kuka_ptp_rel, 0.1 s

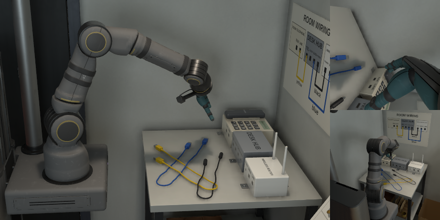R joints -17 14 -10 103 -127 -47 57, 514 161 147, 43 0 -91, 0 100 0, 81, tips 13 -10 103, 18 89 104, 3 90 105. Torso joints 518. Base. Camera 220 -1265 767, 9 92 -39, 100 -9 2

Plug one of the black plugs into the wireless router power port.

GRIP(76.0)
SET_index({index_x -2.0, index_y 0.0, index_z 0.0})
SET_middle({middle_x 0.0, middle_y -19.2, middle_z -7.0})
